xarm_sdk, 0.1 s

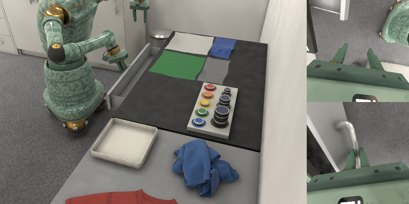R 580 -246 703, 42 -1 -91, -91 -1 -42, 12. L 547 92 874, 0 1 -100, -100 1 0, 56. Base. Camera 1190 -1509 1553, -26 75 -61, 95 33 0
right.set_servo_cartesian([580.2, -246.5, 702.8, -154.9, -0.6, -89.8])
right.set_gripper_position(91)
left.set_servo_cartesian([547.2, 92.3, 874.2, -179.9, 0.8, -90.3])
left.set_gripper_position(431)
base.move(0.0, 0.0, 0.0)

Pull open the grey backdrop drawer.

right.set_servo_cartesian([557.6, -246.2, 703.1, -155.4, -0.8, -89.5])
right.set_gripper_position(60)
left.set_servo_cartesian([546.6, 92.4, 874.5, -179.8, 0.8, -90.3])
base.move(-0.3, 0.0, 0.0)
